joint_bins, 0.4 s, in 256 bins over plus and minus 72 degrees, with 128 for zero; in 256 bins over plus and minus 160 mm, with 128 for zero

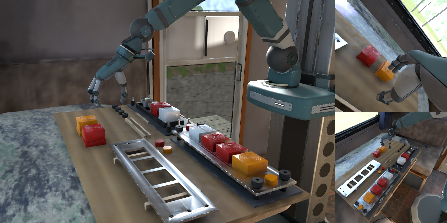R joints 5 34 89 21 -6, 707 -47 428, -1 -7 -100, 100 0 -1, 64, tips 15 7 124, 23 86 125, 7 86 125. Torso joints 488. Base. Camera 941 862 681, -41 -86 -30, -90 43 0

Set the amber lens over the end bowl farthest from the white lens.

129 149 96 138 127 173 128 128 128 128 128 128 128 128 128 128 128 128 128
